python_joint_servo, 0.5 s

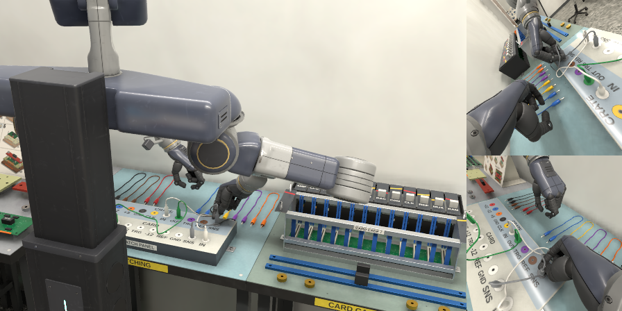R joints 69 74 -115 111 87 -39 16, 358 -112 60, -37 35 -86, 84 53 -15, 0, tips 9 54 117, 19 42 120, 7 45 64, -10 42 57, -22 41 52. L joints 30 83 -107 82 115 -45 -52, 468 14 73, 0 -1 -100, 0 100 -1, 6, tips 18 -32 106, 18 -62 108, 7 -43 75, -10 -40 66, -21 -39 60. Torso joints 558. Base. Camera -828 -551 787, 87 28 -39, 31 -95 1
right.servo_j([1.206, 1.288, -2.003, 1.937, 1.521, -0.679, 0.274])
right.gripper.move(0.000)
right.move_thumb(0.009, 0.054, 0.117)
right.move_index(0.019, 0.042, 0.120)
right.move_middle(0.007, 0.045, 0.064)
right.move_ring(-0.010, 0.042, 0.057)
right.move_little(-0.022, 0.041, 0.052)
left.servo_j([0.517, 1.450, -1.860, 1.439, 2.006, -0.785, -0.905])
left.gripper.move(0.006)
left.move_thumb(0.018, -0.032, 0.106)
left.move_index(0.018, -0.062, 0.108)
left.move_middle(0.007, -0.043, 0.075)
left.move_ring(-0.010, -0.040, 0.066)
left.move_little(-0.021, -0.039, 0.060)
torso.move(0.558)
base.move(0.000, 0.000, 0.000)

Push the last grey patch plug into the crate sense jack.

right.servo_j([1.215, 1.295, -2.015, 1.945, 1.521, -0.667, 0.271])
right.gripper.move(0.025)
right.move_thumb(0.020, 0.012, 0.125)
right.move_index(0.015, 0.066, 0.125)
right.move_middle(0.007, 0.043, 0.074)
right.move_ring(-0.010, 0.041, 0.066)
right.move_little(-0.021, 0.039, 0.059)
left.servo_j([0.519, 1.453, -1.863, 1.449, 2.002, -0.778, -0.899])
left.move_middle(0.007, -0.044, 0.074)
left.move_ring(-0.010, -0.040, 0.065)
torso.move(0.559)
base.move(0.000, 0.000, 0.001)
